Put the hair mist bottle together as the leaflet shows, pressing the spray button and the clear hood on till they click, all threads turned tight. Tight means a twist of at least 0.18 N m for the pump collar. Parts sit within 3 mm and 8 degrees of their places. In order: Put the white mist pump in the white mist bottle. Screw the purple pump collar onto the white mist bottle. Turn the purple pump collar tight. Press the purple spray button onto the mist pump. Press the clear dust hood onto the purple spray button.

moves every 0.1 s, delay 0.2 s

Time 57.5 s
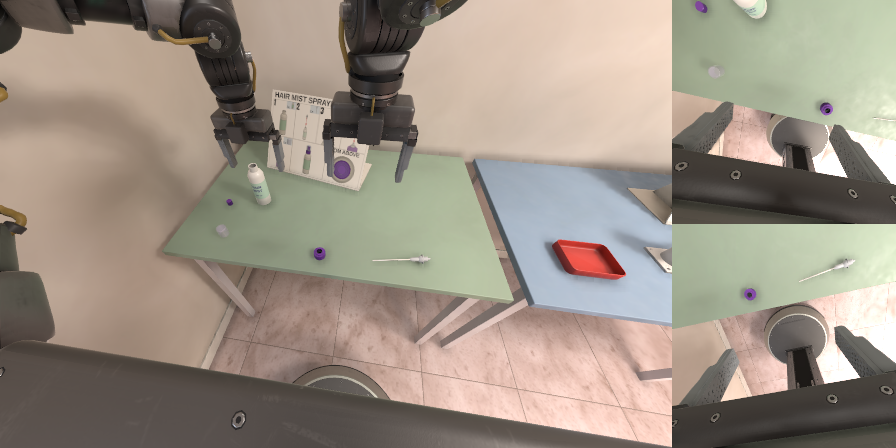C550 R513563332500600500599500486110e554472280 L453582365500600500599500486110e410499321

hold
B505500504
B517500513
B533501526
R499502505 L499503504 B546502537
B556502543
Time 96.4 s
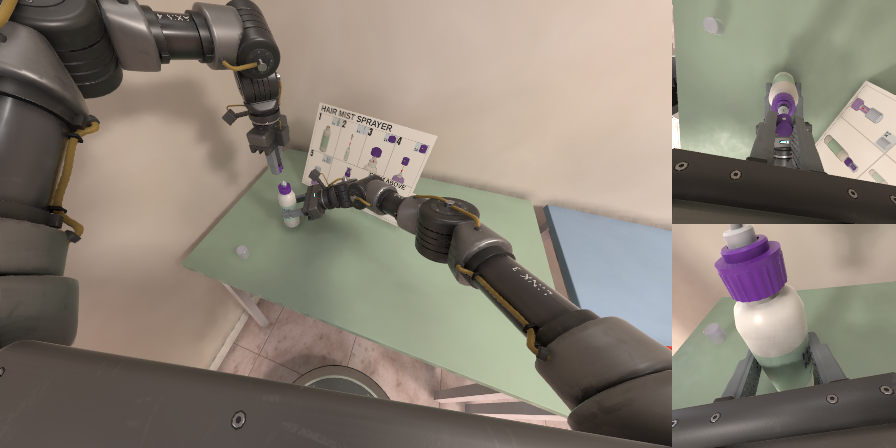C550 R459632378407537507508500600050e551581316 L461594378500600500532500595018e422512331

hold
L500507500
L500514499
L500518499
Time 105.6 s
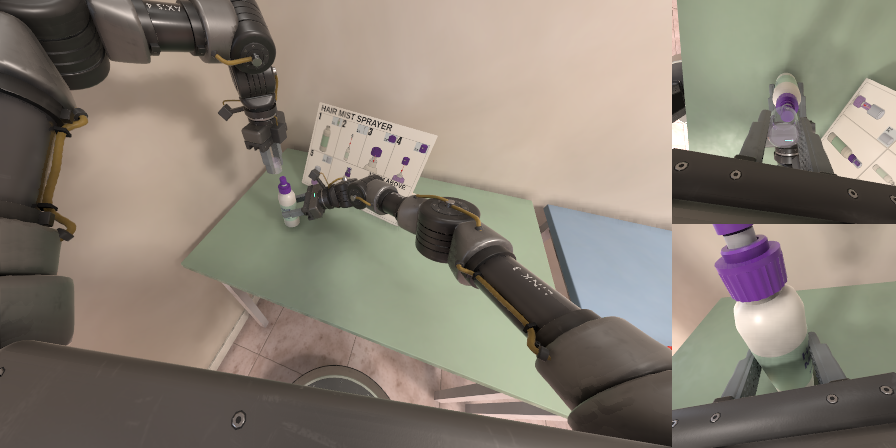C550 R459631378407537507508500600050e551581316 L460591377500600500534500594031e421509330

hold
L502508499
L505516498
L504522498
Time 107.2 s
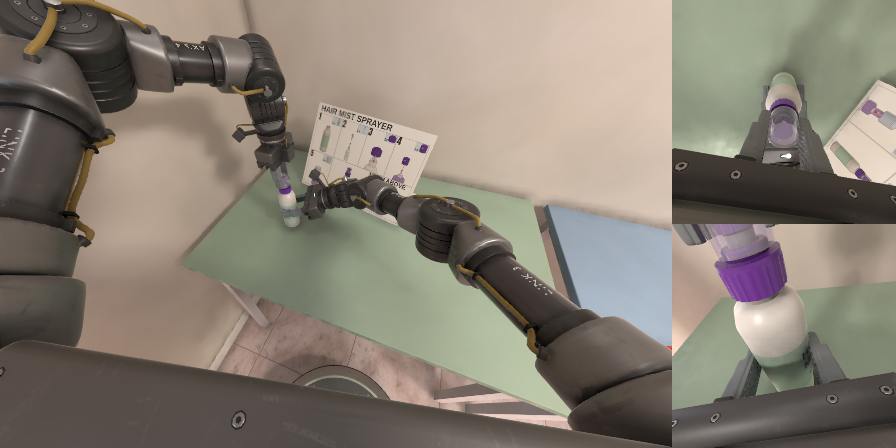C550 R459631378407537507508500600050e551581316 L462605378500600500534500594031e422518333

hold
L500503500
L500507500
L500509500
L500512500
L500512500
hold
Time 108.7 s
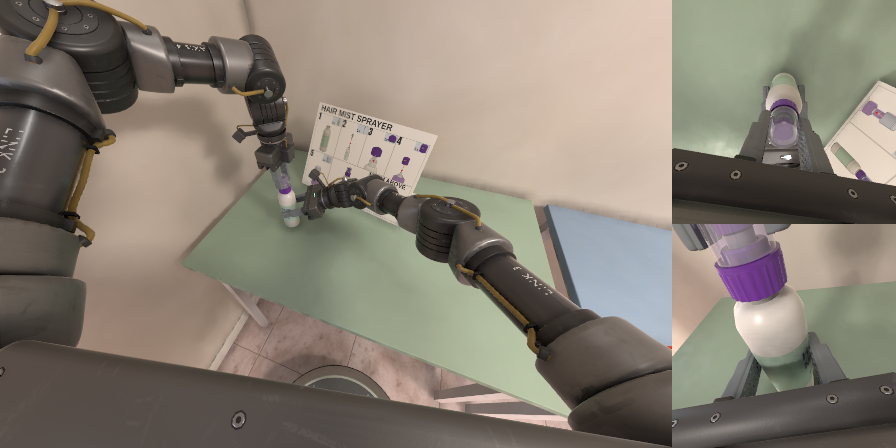C550 R459631378407537507508500600050e552581316 L462605377500600500534500594031e422518333

L500500500500500500510
R500501500501500499536 L500501500500500500515
hold
R500500500500500500500
hold
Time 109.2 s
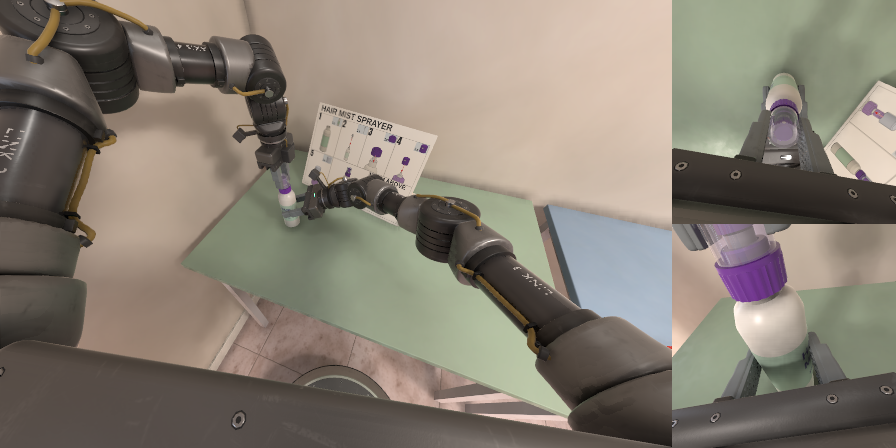C550 R459631378408538507508500600050e551581316 L462605378500600500534500594035e422518333

hold
hold
R502499500500500500505 L500498500
R510495499 L500488500
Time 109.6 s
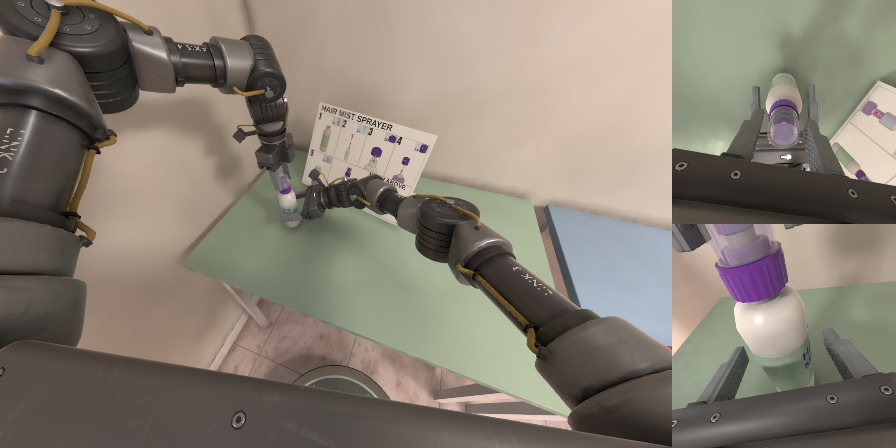C550 R459631378408538507508500600086e551581316 L462605378500600500534500594046e422518333

R522490498500500500504 L500474500500500500508
R534483497 L501458499
R542477497501500500504 L502450499500500500514e507468487
R545474496 L501454499e509469487
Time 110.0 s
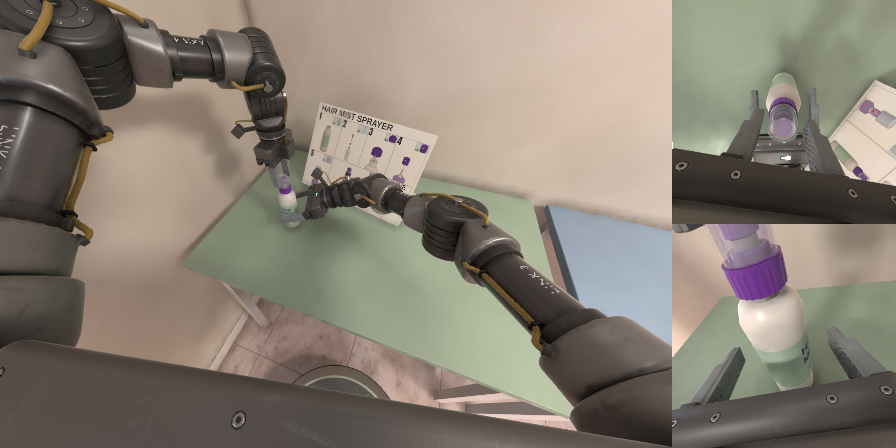C550 R463630377408538507508500600095e557580317 L462601378500600500534500594046e423515332

R543475496 L500465499e509474488
R535479497 L499481500
R526485498
R514491499 L499500500
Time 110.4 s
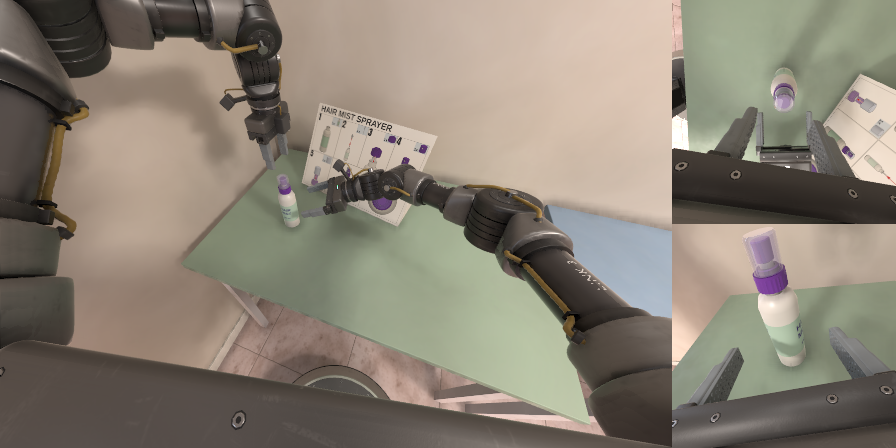C550 R478621376408538508508499600099e578576318 L462584378500600500534500594060e425505328

hold
hold
hold
hold
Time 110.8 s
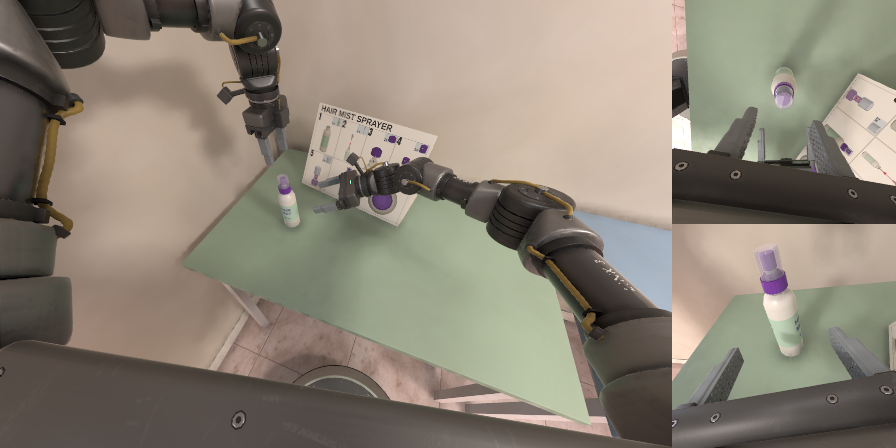C550 R486617375408538508508499600099e585574317 L462583377500600500534500594060e426503327

hold
hold
hold
hold
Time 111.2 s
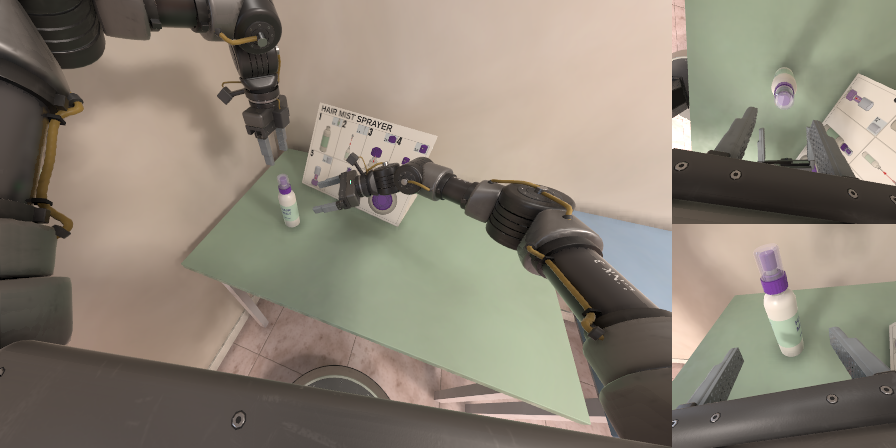C550 R485617376408538508508500600099e585574317 L462583377500600500534500594060e426503327

hold
hold
hold
hold
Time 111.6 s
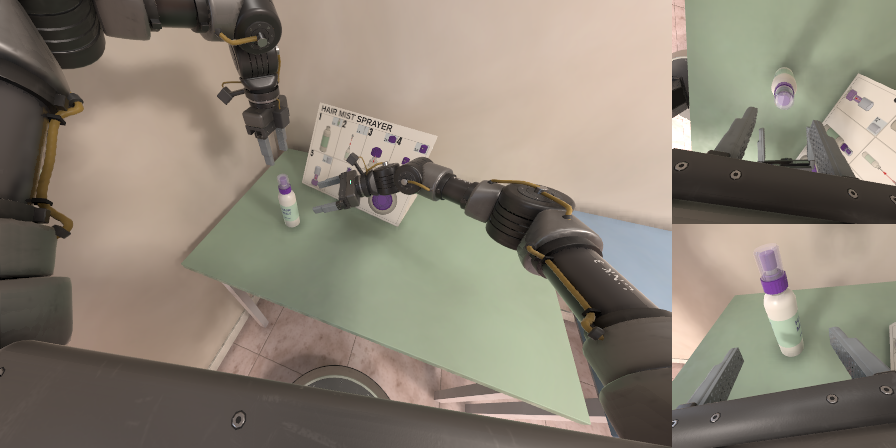C550 R485617376408538508508500600099e585574317 L462583377500600500534500594060e426503327

done
